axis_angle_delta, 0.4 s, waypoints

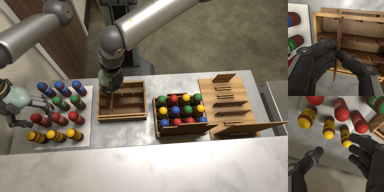R 649 -275 212, 22 18 -96, -59 81 1, 48, tips 0 -33 145, 23 32 146, 0 32 146, -23 32 146. L 516 -40 126, 0 -17 -98, 2 98 -17, 0, tips 0 9 143, 23 -6 146, 0 -6 146, -23 -6 146. Base. Camera 832 68 769, -39 4 -92, 8 100 1

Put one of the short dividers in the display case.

right position: 0.0 0.0 0.0; rotation: -0.98 0.04 0.21 0.1; gripper: 4.8; thumb: 0.0 0.0 0.0; index: 0.0 0.0 0.1; middle: 0.0 0.0 0.1; ring: 0.0 0.0 0.1
left position: 0.4 -1.4 -0.5; rotation: -0.58 -0.67 -0.46 0.3; thumb: 0.0 -2.2 -1.3; index: 0.0 1.4 -0.7; middle: 0.0 1.4 -0.7; ring: 0.0 1.5 -0.8
base: 0.0 0.0 0.0
